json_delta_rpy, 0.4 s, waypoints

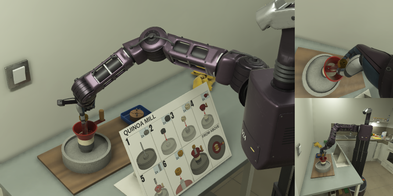R 540 -436 197, 0 1 -100, -4 -100 -1, 19, tips 13 19 104, 12 62 106, 5 38 53, -8 36 47, -18 35 43. Base. Camera 577 884 1175, -16 -81 -57, -98 19 1

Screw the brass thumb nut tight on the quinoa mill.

{"arm": {"position": {"x": -1.9, "y": -0.4, "z": 0.1}, "rotation": {"roll": 0.3, "pitch": -0.3, "yaw": 53.5}, "grip": 0.30, "thumb": {"thumb_x": -0.1, "thumb_y": -4.5, "thumb_z": 0.0}, "index": {"index_x": 0.9, "index_y": 1.9, "index_z": -0.9}, "middle": {"middle_x": 0.0, "middle_y": -0.6, "middle_z": 7.1}, "ring": {"ring_x": 0.0, "ring_y": -1.5, "ring_z": 4.6}, "little": {"little_x": 0.0, "little_y": -1.6, "little_z": 4.6}}, "base": {"forward": -0.1, "left": 0.1, "turn_left": 0.0}}
